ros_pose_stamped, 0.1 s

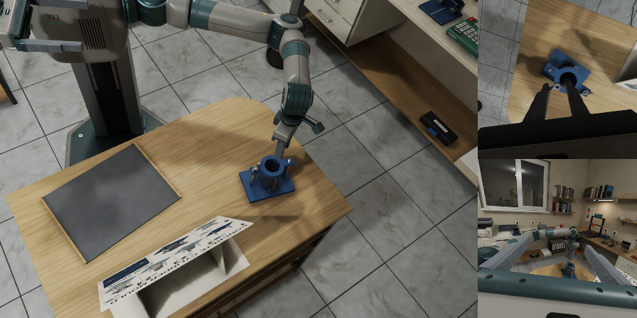R 367 71 1361, 6 100 -7, 100 -6 -6, 128. L 536 604 994, 0 3 -100, 78 -62 -2, 37. Base. Camera 1174 267 2052, -50 16 -85, 15 98 10
right_pose: {position: {x: 0.3668, y: 0.0712, z: 1.3612}, orientation: {x: -0.546, y: -0.487, z: -0.482, w: 0.482}}
right_gripper: {position: 0.1280}
left_pose: {position: {x: 0.5356, y: 0.6044, z: 0.9937}, orientation: {x: -0.900, y: -0.435, z: -0.006, w: 0.014}}
left_gripper: {position: 0.0369}
base: {forward: 0.0000, left: 0.0000, turn_left: 0.000}

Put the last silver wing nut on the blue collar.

right_pose: {position: {x: 0.3671, y: 0.0711, z: 1.3610}, orientation: {x: -0.547, y: -0.487, z: -0.481, w: 0.482}}
left_pose: {position: {x: 0.5413, y: 0.6345, z: 0.9861}, orientation: {x: -0.859, y: -0.512, z: -0.002, w: 0.002}}
left_gripper: {position: 0.0000}
base: {forward: -0.0001, left: 0.0000, turn_left: 0.000}
